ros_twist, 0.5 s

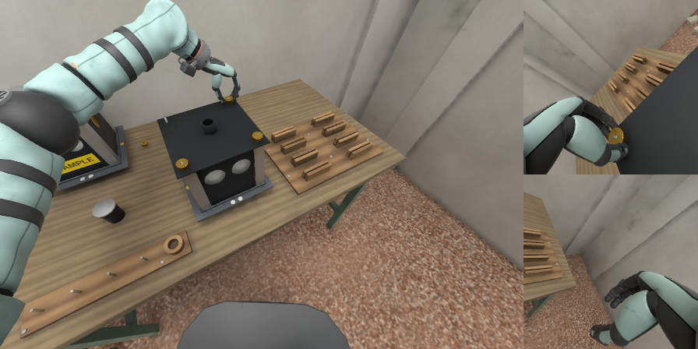R 443 -417 1122, 0 0 -100, 82 -57 0, 36, tips 12 15 104, 17 64 105, 4 64 105. L 675 118 997, -1 0 -100, -52 85 1, 18, tips 14 -24 104, 18 -57 106, 3 -52 105. Base. Head 2 42. Camera 178 3 1298, 60 2 -80, 3 -100 -1

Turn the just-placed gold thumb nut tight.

right_twist: {linear: {x: -0.001, y: -0.001, z: 0.000}, angular: {x: 0.00, y: 0.00, z: 0.00}}
right_gripper: {position: 0.036}
right_thumb: {thumb_x: 0.000, thumb_y: 0.000, thumb_z: 0.000}
right_index: {index_x: 0.000, index_y: 0.000, index_z: 0.000}
right_middle: {middle_x: 0.000, middle_y: 0.000, middle_z: 0.000}
left_twist: {linear: {x: 0.000, y: -0.001, z: 0.000}, angular: {x: -0.01, y: 0.00, z: -0.58}}
left_gripper: {position: 0.003}
left_thumb: {thumb_x: -0.002, thumb_y: -0.002, thumb_z: 0.000}
left_index: {index_x: 0.001, index_y: 0.004, index_z: 0.000}
left_middle: {middle_x: 0.000, middle_y: 0.000, middle_z: 0.000}
cmd_vel: {linear: {x: 0.000, y: 0.000}, angular: {z: 0.000}}
head: {pan: 0.00, tilt: 0.00}
